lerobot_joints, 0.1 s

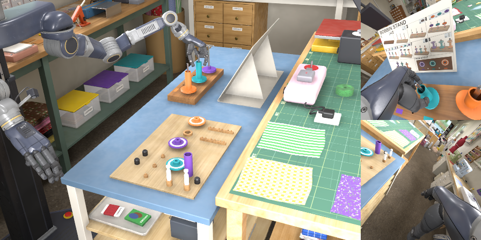R joints 43 49 -34 118 35 -115 18, 457 -257 173, 0 0 -100, 100 0 0, 96, tips 15 -12 123, 21 106 124, 4 106 125, -13 107 122, -28 104 102. L joints 91 69 -49 56 67 -73 -7, 390 709 120, 15 -18 -97, -80 -60 -2, 23, tips 16 -21 124, 15 -73 126, 6 -44 71, -10 -41 63, -22 -40 56. Torso joints 527. Base. Camera 1282 -827 808, -48 73 -48, 85 53 -5
{"right_j1.pos": 43.0, "right_j2.pos": 48.8, "right_j3.pos": -34.2, "right_j4.pos": 118.0, "right_j5.pos": 34.7, "right_j6.pos": -115.2, "right_j7.pos": 17.8, "right_grip.pos": 100, "right_thumb_x.pos": 15.0, "right_thumb_y.pos": -11.9, "right_thumb_z.pos": 123.1, "right_index_x.pos": 21.1, "right_index_y.pos": 105.6, "right_index_z.pos": 124.2, "right_middle_x.pos": 4.0, "right_middle_y.pos": 106.2, "right_middle_z.pos": 125.3, "right_ring_x.pos": -12.5, "right_ring_y.pos": 106.7, "right_ring_z.pos": 121.6, "right_little_x.pos": -28.2, "right_little_y.pos": 104.4, "right_little_z.pos": 102.2, "left_j1.pos": 90.5, "left_j2.pos": 69.4, "left_j3.pos": -48.8, "left_j4.pos": 56.4, "left_j5.pos": 67.1, "left_j6.pos": -73.2, "left_j7.pos": -7.4, "left_grip.pos": 24, "left_thumb_x.pos": 15.9, "left_thumb_y.pos": -20.7, "left_thumb_z.pos": 124.5, "left_index_x.pos": 14.9, "left_index_y.pos": -73.5, "left_index_z.pos": 125.6, "left_middle_x.pos": 6.4, "left_middle_y.pos": -43.6, "left_middle_z.pos": 70.9, "left_ring_x.pos": -10.3, "left_ring_y.pos": -40.6, "left_ring_z.pos": 62.5, "left_little_x.pos": -21.6, "left_little_y.pos": -39.7, "left_little_z.pos": 56.3, "t1.pos": 526.9, "forward.pos": 0.0, "left.pos": 0.0, "turn_left.pos": 0.0}

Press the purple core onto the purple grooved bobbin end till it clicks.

{"right_j1.pos": 43.0, "right_j2.pos": 48.8, "right_j3.pos": -34.2, "right_j4.pos": 118.0, "right_j5.pos": 34.7, "right_j6.pos": -115.2, "right_j7.pos": 17.9, "right_grip.pos": 100, "right_thumb_x.pos": 14.9, "right_thumb_y.pos": -11.9, "right_thumb_z.pos": 123.1, "right_index_x.pos": 21.1, "right_index_y.pos": 105.6, "right_index_z.pos": 124.3, "right_middle_x.pos": 3.9, "right_middle_y.pos": 106.2, "right_middle_z.pos": 125.3, "right_ring_x.pos": -12.6, "right_ring_y.pos": 106.7, "right_ring_z.pos": 121.6, "right_little_x.pos": -28.2, "right_little_y.pos": 104.3, "right_little_z.pos": 102.2, "left_j1.pos": 90.5, "left_j2.pos": 69.4, "left_j3.pos": -48.7, "left_j4.pos": 56.4, "left_j5.pos": 67.1, "left_j6.pos": -73.2, "left_j7.pos": -7.4, "left_grip.pos": 24, "left_thumb_x.pos": 15.8, "left_thumb_y.pos": -20.5, "left_thumb_z.pos": 124.5, "left_index_x.pos": 14.9, "left_index_y.pos": -74.2, "left_index_z.pos": 125.6, "left_middle_x.pos": 6.4, "left_middle_y.pos": -43.6, "left_middle_z.pos": 72.9, "left_ring_x.pos": -10.3, "left_ring_y.pos": -40.6, "left_ring_z.pos": 64.5, "left_little_x.pos": -21.8, "left_little_y.pos": -40.3, "left_little_z.pos": 57.6, "t1.pos": 526.9, "forward.pos": 0.0, "left.pos": 0.0, "turn_left.pos": 0.0}
